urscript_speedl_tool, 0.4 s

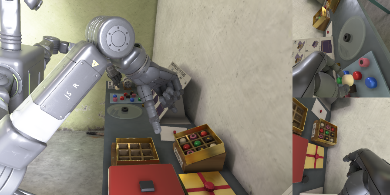R 65 214 451, 48 85 -22, 42 0 91, 72, tips 15 -12 123, 16 105 124, 6 44 75, -10 40 66, -21 39 60. L -152 444 1361, 43 88 19, -44 2 90, 9, tips 15 -30 124, 15 -64 125, 7 -44 68, -10 -40 60, -21 -39 55. Base. Camera 542, 3 35 94, 100 -8 0

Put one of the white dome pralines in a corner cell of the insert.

speedl(in_tool([-0.001, 0.000, 0.001, 0.00, 0.00, 0.00]), a=5) # right
rq_move(64) # right
set_thumb([0.000, 0.000, 0.000]) # right
set_index([0.000, 0.000, 0.000]) # right
set_middle([0.000, 0.000, 0.000]) # right
set_ring([0.000, 0.000, 0.000]) # right
set_little([0.000, 0.000, 0.000]) # right
speedl(in_tool([0.038, -0.288, -0.013, 0.21, 0.01, 0.39]), a=5) # left
rq_move(255) # left
set_thumb([0.000, 0.000, 0.000]) # left
set_index([0.000, 0.000, 0.000]) # left
set_middle([0.000, -0.003, -0.006]) # left
set_ring([-0.002, -0.004, -0.005]) # left
set_little([0.000, -0.002, -0.002]) # left
set_base([0.000, 0.000, 0.000])
